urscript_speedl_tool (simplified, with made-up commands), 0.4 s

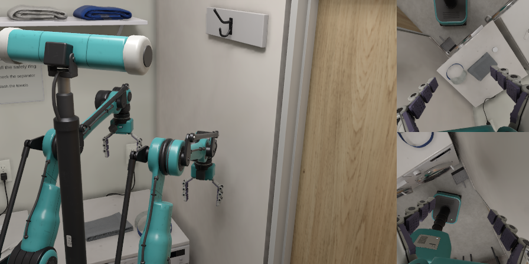R 35 802 1523, 0 100 0, 97 0 -26, 116. L -289 679 1662, 0 100 -4, -100 0 7, 116. Camera 1115, 1 32 95, 100 -3 0

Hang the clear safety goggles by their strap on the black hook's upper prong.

right: speedl(in_tool([-0.001, 0.000, 0.001, 0.00, 0.00, 0.00]), a=5)
right: rq_move(0)
left: speedl(in_tool([-0.080, -0.023, 0.210, 0.00, 0.04, -0.29]), a=5)
left: rq_move(88)
